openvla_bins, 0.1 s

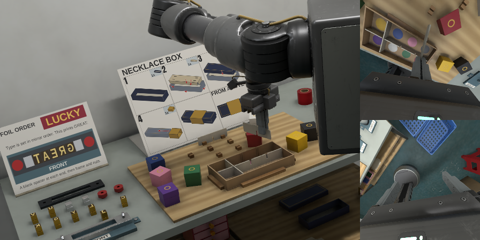R 880 -271 1366, 16 90 41, 98 -8 -20, 110. L 239 27 1621, 16 90 41, 74 -38 55, 2. Base. Camera 832, -16 -90 -41

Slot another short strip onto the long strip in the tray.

128 128 128 128 128 128 255 132 137 121 130 145 135 0 128 128 128
